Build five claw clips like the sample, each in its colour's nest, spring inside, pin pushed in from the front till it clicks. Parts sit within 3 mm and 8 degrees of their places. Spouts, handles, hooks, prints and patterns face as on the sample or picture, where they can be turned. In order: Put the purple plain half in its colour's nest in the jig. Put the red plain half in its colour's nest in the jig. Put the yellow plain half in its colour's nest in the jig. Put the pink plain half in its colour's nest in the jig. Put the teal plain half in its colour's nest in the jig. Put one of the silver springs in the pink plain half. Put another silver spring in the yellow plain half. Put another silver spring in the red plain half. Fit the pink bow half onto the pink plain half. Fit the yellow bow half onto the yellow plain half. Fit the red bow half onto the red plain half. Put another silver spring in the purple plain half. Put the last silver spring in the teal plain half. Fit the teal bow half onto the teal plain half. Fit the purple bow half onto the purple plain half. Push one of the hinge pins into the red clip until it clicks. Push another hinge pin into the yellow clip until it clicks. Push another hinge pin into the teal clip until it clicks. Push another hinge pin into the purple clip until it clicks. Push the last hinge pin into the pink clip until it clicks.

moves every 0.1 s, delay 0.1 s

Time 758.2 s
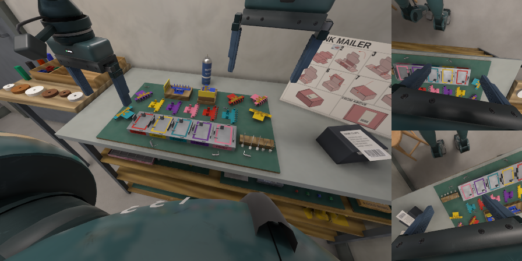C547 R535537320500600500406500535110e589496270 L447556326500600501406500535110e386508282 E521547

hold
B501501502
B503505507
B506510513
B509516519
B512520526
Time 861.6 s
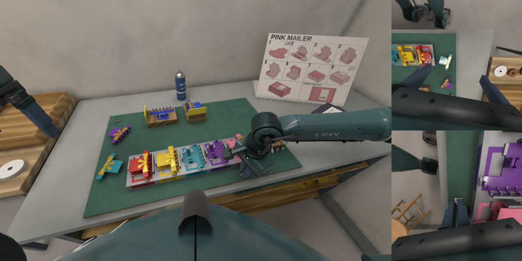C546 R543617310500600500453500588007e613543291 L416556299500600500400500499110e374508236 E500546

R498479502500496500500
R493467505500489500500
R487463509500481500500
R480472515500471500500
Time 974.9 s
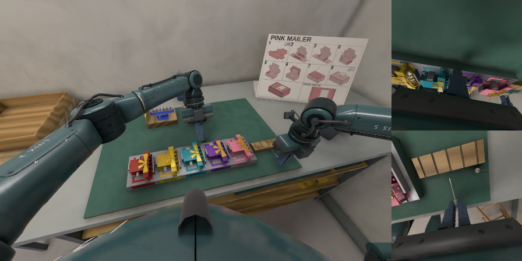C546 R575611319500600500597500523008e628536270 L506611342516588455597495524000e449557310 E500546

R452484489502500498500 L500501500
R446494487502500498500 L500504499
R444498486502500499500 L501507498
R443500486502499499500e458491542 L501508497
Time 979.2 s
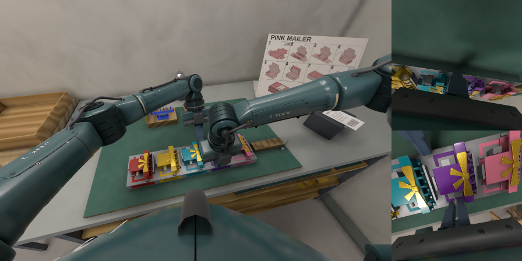C546 R521611315508599508597491524008e588532307 L507613341517588455597494524000e448559310 E500546

R497501514
R498500513
R498500512
R498501513
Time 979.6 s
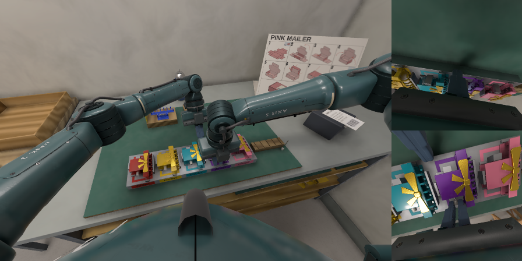C546 R520611318508599507597491524008e587532308 L507613341517588455597494524000e448559310 E500546

R498501513
R498501512
R498501510
hold
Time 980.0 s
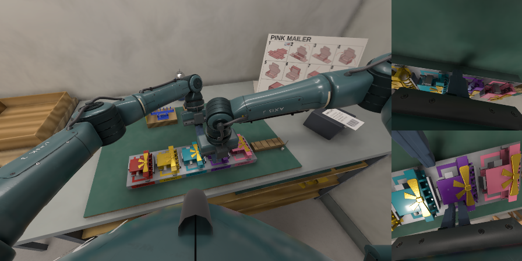C546 R520611320508599507597491524008e586532308 L507613341517588455597494524000e448559310 E500546

hold
R499501507
R500501504
R500501502
R501501500502500500510e501495499
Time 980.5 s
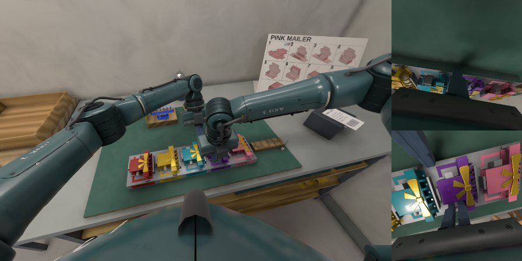C546 R520611319508599508597491523008e586532308 L507613341517588455597494524000e448559310 E500546

R500501499501500500505
R499500498
R499500497
R500501496
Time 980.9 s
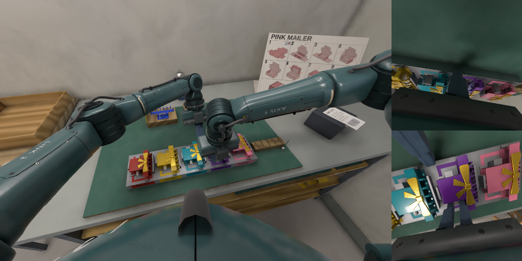C546 R520610318508599509597490523013e586531307 L507612341517587455597494524000e448559309 E500546

R501501494
R502500491
R502497489
R502494490
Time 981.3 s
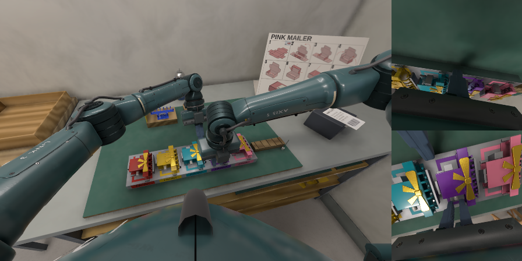C546 R520610316508599509597490523013e587530307 L507613341517587455597494524000e448559309 E500546

R502489494 L500507498
R501484499 L500502501
R504482502501500501500 L498497505
R510484503502500501500 L498491510
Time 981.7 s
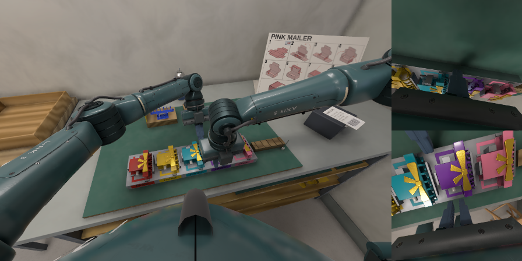C546 R521604313507599509597491523013e589527305 L507612341516587454597495524000e449558309 E500546

R521490506505500502500 L501488510501500499500e508488502
R532497509508499503500 L505490507502500499500
R543500512510499504500 L508494505502500498500
R550500514512499505500 L511496503502500498500
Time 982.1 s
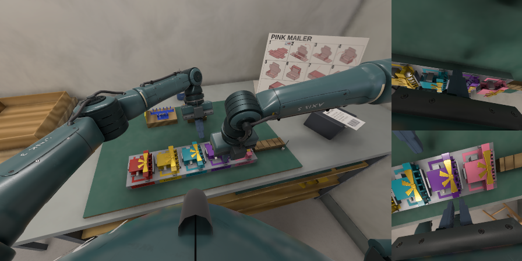C546 R530601315504599517597492523013e599526300 L507609344517588456597493524000e451555310 E500546

R553499515513499505500e554507450 L512499501503500498500
R553499515514499505500 L512502499503500498500
R553499515514500505500 L509505497
R554501515514500505500 L507505495501500499500
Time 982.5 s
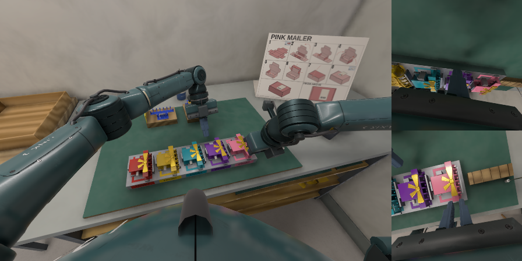C546 R552600322496594535597495523013e622529279 L512608345520589459597489524000e453555310 E500546

R554506515513499505500 L503503496
R553513514513499505500 L500501498
R547522513512500504500
R539528510510500504500
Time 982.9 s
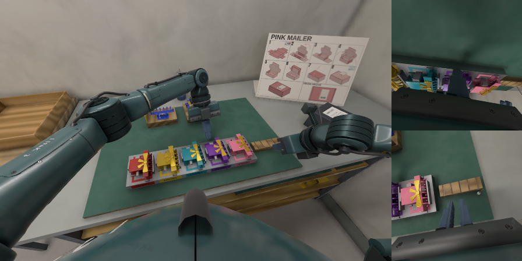C546 R575603328488584553597499524013e636539250 L514609343521589460596488524000e452556309 E500546

R527524507507500503500
R517516504504500501500
R507509502502500501500
hold
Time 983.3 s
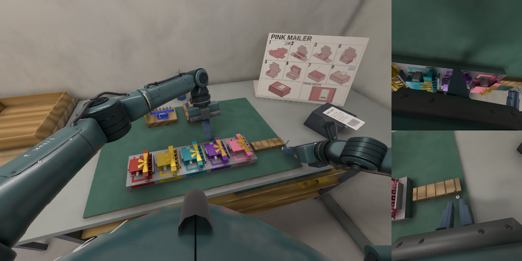C546 R588613332485577562597500524013e637543241 L514609343521589460596488524000e452556309 E500546

R500501500500500500500
hold
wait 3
R499499500
hold
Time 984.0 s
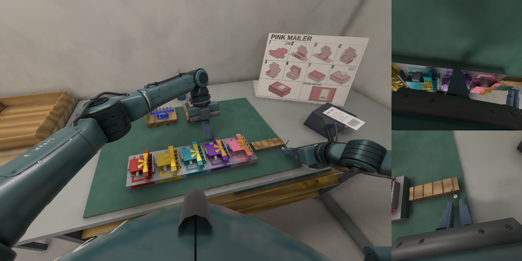C546 R588614332485577562597500524013e637543241 L514609343521589460596488524000e452556309 E500546

hold
hold
R500502502
R499504504501500500500
R499505506
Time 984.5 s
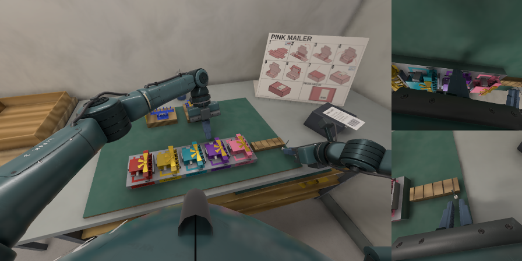C546 R588614332485576563597500524013e637543242 L514609343521589460596488524000e452556309 E500546

R498504508
R498504508
R498503507
R499502505
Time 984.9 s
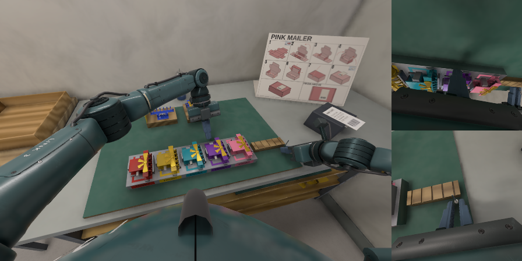C546 R587616336484576563597500524013e636542247 L514609343521589460596488524000e452556309 E500546

R500501504
hold
hold
R500500500500500500487
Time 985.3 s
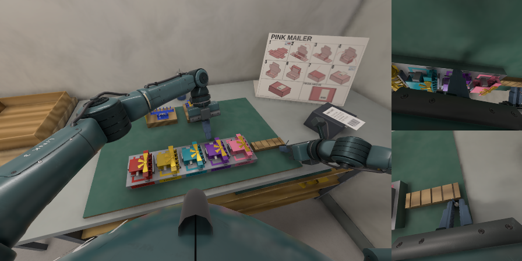C546 R587616337484576563597500524013e636542248 L514609343521589460596488524000e452556309 E500546

hold
hold
hold
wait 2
R499499498498500500500
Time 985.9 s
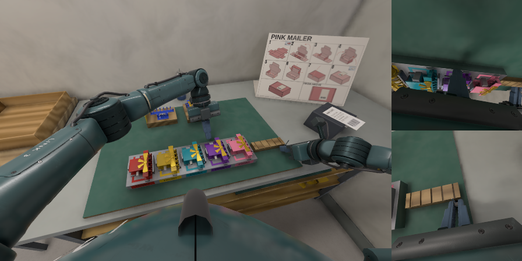C546 R587616337485576563597500524008e636542248 L514609343521589460596488524000e452556309 E500546

R498498496496500499500
R498497494493500498500
R498498491488500497500
R497499489482500495500
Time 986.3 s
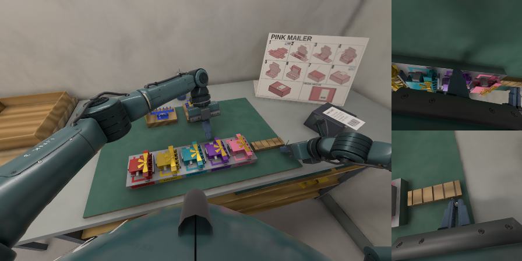C546 R586616335486581556597500524008e636542249 L514609343521589460596488524000e452556309 E500546

R497500488477500494500
R497501488473500493500
R497502487470501493500e484485544
R496501488468501492500
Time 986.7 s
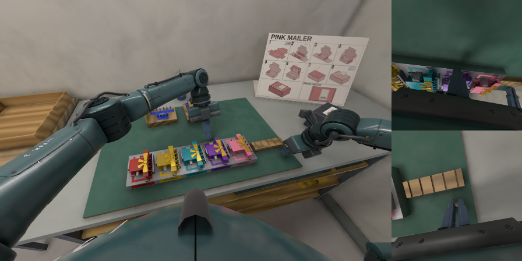C546 R585616329496598518597500524008e631537264 L514609343521589460596488524000e452556309 E500546

R497501489466500492500
R497502489465500491500
R497502489464500491500
R498502491466500492500
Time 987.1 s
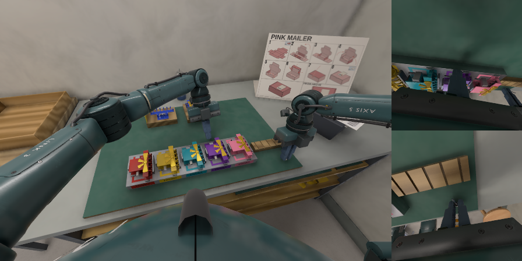C546 R584616325507596473597500524008e622534280 L514609343521589460596488524000e452556309 E500546

R498501494470501493500
R499500496479500494500
R499499498487500496510
R500500499494500498506
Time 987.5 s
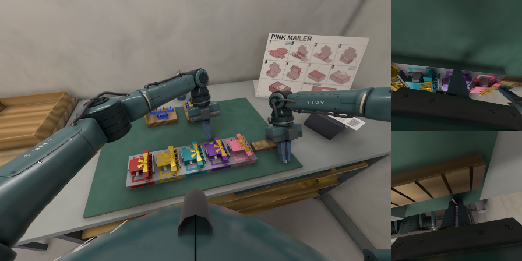C546 R583616322515577438597500524008e606539296 L514609343521589460596488524000e452556309 E500546

hold
R501500500
R501500500501500500500
R501499499505500501500
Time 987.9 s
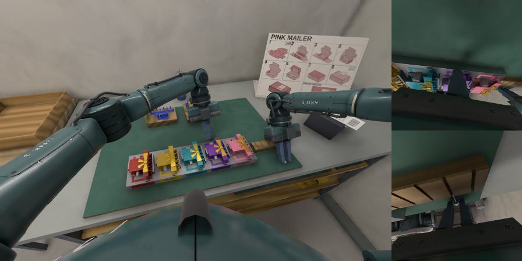C546 R583616322516575436597500524014e604540298 L514609343521589460596488524000e452556309 E500546

R501499499510500503500
R501499498518500505500
R501499497525500506500
R501499497529500507500e539487456
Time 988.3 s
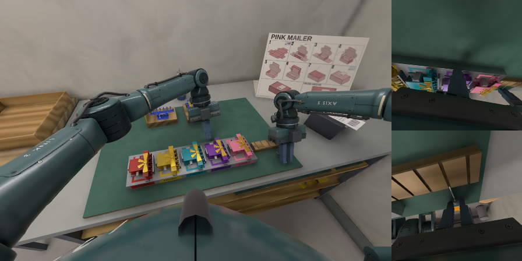C546 R583616321511590457597500524014e616535288 L514609343521589460596488524000e452556309 E500546

R500500497530500507500
R499501497525500507500
R500501498519500506500
R500501499512500503500
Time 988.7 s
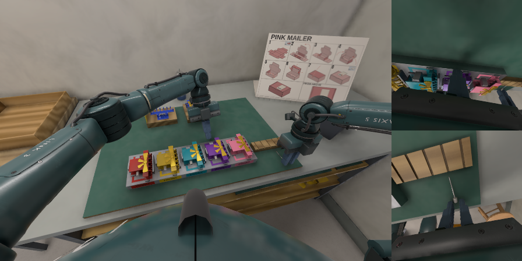C546 R583616320502600491597500524014e626534274 L514609343521589460596488524000e452556310 E500546

R499501499506500501500
R500501500502500501500
hold
R500501500500500500500
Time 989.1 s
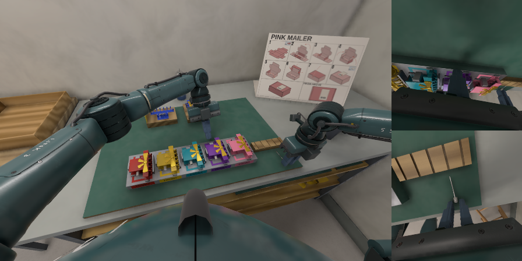C546 R583616320500600500597500524014e630536267 L514609343521589460596488524000e452556309 E500546

hold
hold
R500501501
R499502502
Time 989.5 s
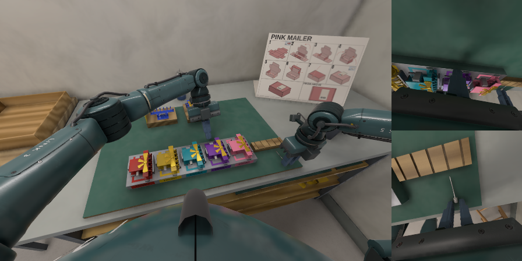C546 R583617320500600500597500524014e630536268 L514609343521589460596488524000e452556309 E500546

R499503502
R499503501
R500502500
hold
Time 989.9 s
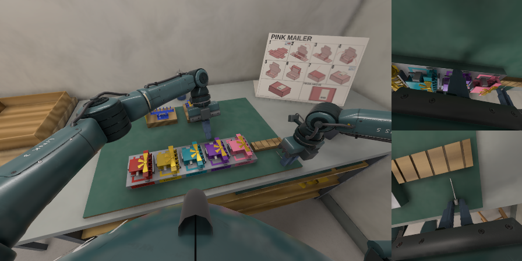C546 R583618321500600500597500524014e629536269 L514609343521589460596488524000e452556309 E500546

R500501500500500500486
hold
hold
hold
hold
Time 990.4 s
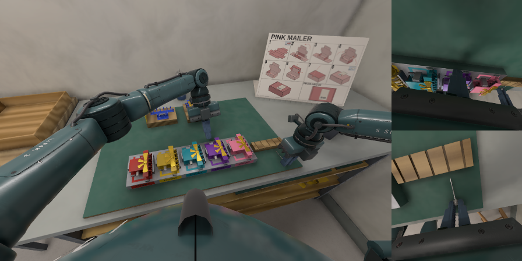C546 R583618321500600500597500524008e629536269 L514609343521589460596488524000e452556309 E500546

hold
R499491499
R496481499
R488471497501500499500
R478465495502500499500e497485503 L500501500
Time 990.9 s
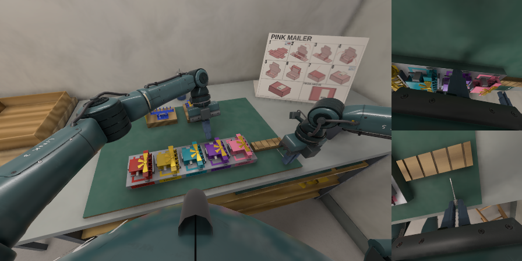C546 R581611320500600501597499524008e630534268 L514609343521589460596488524000e452556309 E500546

R465470492502500498500e491483514 L500504499
R455481490502500498500 L501508497
R450492488503500498500 L501508498
R448498488503500498500 L500506498
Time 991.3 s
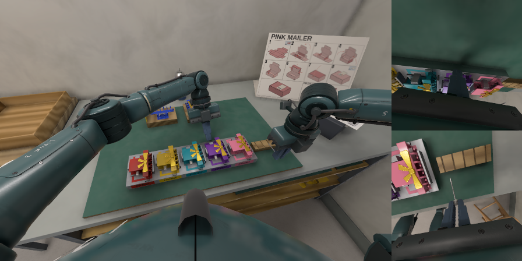C546 R565601316503600504597496524008e626529273 L514611343521589459596488524000e452557309 E500546

R453501489503500498500 L500506498
R461503491502500499500 L500507499
R474510494501500500500e478497522 L500509498
R486518497501500500500e485502515 L501512497
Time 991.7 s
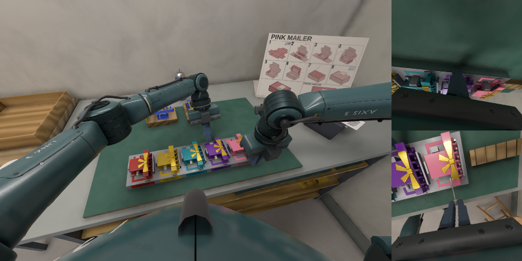C546 R546603312507599508597492524008e612526291 L514613343521589460596488524000e452558309 E500546

R494518500e494508508
R499515500e497509504
R500509501
R500505501
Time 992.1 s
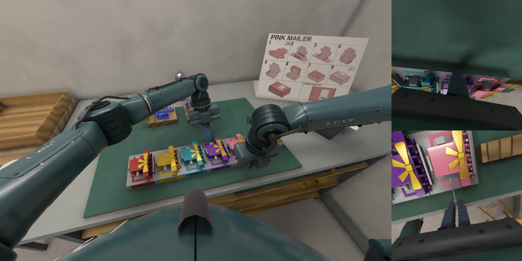C546 R544610311507599509597492524008e609528293 L514613343521589460596488524000e452558309 E500546

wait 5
R501500501
hold
hold
hold
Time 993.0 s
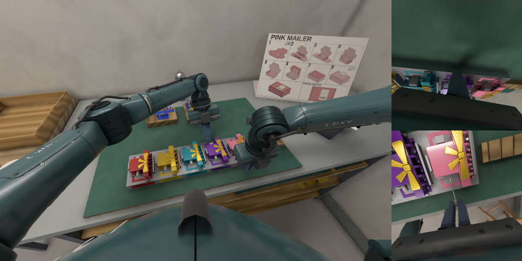C546 R544610311506599509597492524008e610529293 L514613343521589460596488524000e452558309 E500546

R500501502
R500501504500499499500
R499501505
R499501506
R499501506
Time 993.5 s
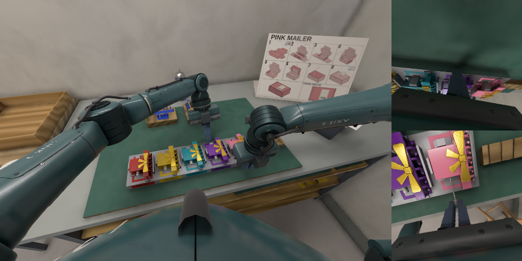C546 R544610313507599509597490524008e609529294 L514613343521589460596488524000e452558309 E500546

R499501506
R499500506
R499500506
R499500506
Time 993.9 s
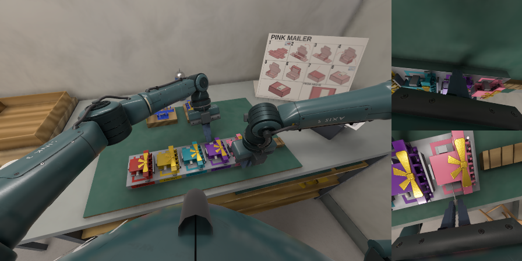C546 R544610315507599509597491524008e608529295 L514613343521589460596488524000e452558309 E500546

R499501506
R499501507
hold
hold
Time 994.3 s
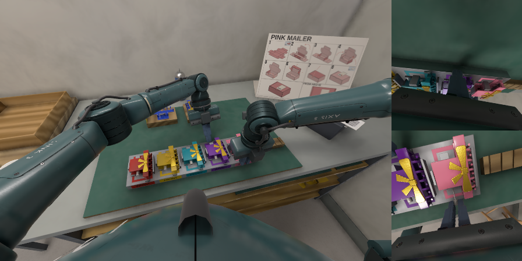C546 R543610318507599509597491524008e607529296 L514613343521589460596488524000e452558309 E500546

R500500503
R499500507
R497500511
R497501512
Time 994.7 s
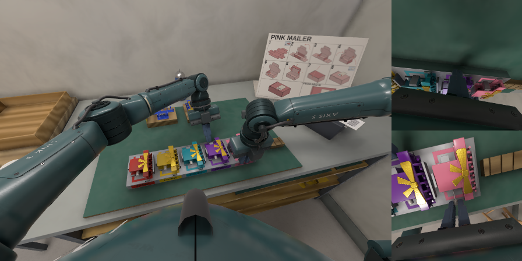C546 R543610319507599509597491524008e606529296 L514613343521589460596488524000e452558309 E500546

R498501510
R498501512
R498501513
R498501512
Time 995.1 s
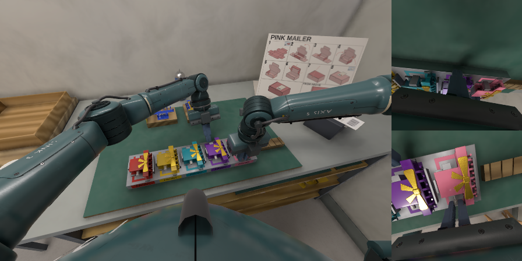C546 R542610322508599508597491524008e605529297 L514613343521589460596488524000e452558310 E500546

R498501512
R497501512
R497501512
R498501512
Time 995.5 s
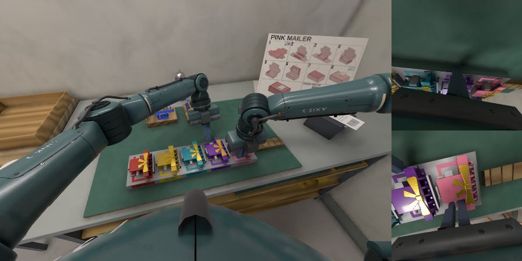C546 R541610324508599508597490524008e604529298 L514613343521589460596488524000e452558310 E500546

R498501512
R498501513 L501512497499500500500
hold
hold
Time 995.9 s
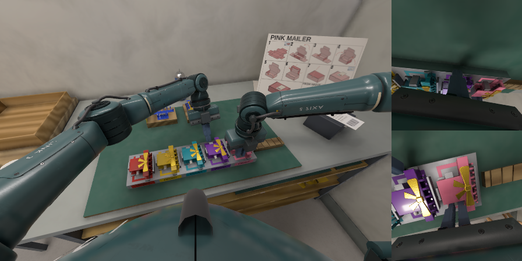C546 R541610325508599507596491525008e603530299 L514613343521589460596488524000e452558310 E500546

hold
R499501508
R499501505
R499501503
R500501502502500500510
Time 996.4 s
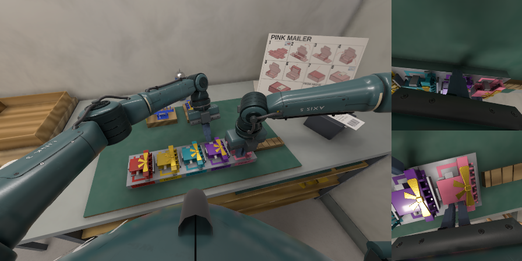C546 R541610325508599508597490524008e603530298 L514613343521589460596488524000e452558309 E500546

R499501501501500500505
R498501500
R499501498
R501500496
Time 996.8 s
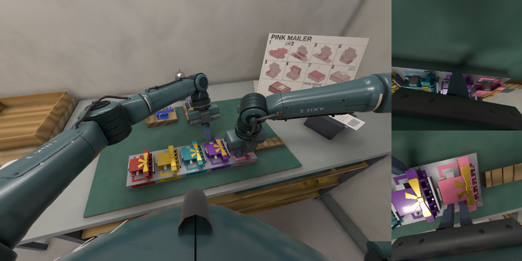C546 R541610325508599509597490524013e603530298 L514613343521589460596488524000e452558309 E500546

R502500493e502496498
R502499491
R502497490
R503495490
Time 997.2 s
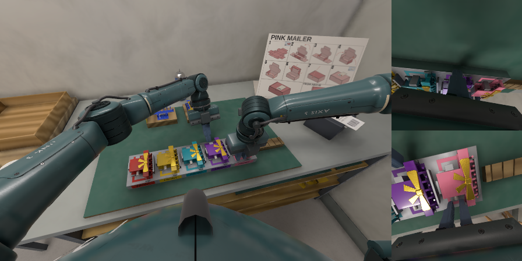C546 R541610321508599509597490524013e605529297 L514613343521589460596488524000e452558309 E500546

R502490493 L501508497
R501484498 L500502499
R503474501499500501500 L500494503
R506466501498500501540 L498486507
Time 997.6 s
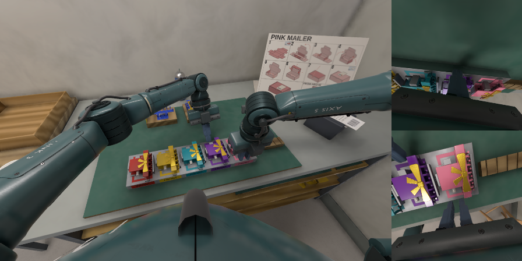C546 R542602319507599509597491524013e607525294 L514612343521589459596488524000e453558309 E500546

R513461501498500502540 L497481506
R520462502496500503540 L495480501501500500540
R524471502495500504537e521493476 L486475495503500501540e472488504
R524481502495500504500 L475469490505500503540e457484503
